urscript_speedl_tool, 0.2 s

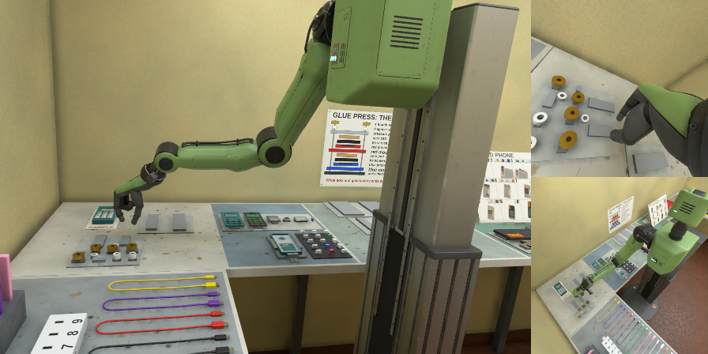R -361 404 1073, -4 100 6, -98 -6 21, 11, tips 15 29 125, 15 65 126, 6 43 75, -10 40 66. Base. Camera 478, 2 23 97, 100 -7 0

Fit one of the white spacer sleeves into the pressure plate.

speedl(in_tool([0.150, 0.033, 0.009, 0.14, 0.16, -0.13]), a=5)
rq_move(226)
set_thumb([0.000, 0.000, 0.000])
set_index([0.000, 0.000, 0.000])
set_middle([0.000, 0.000, 0.000])
set_ring([0.000, 0.000, 0.000])
set_base([0.000, 0.000, 0.00])
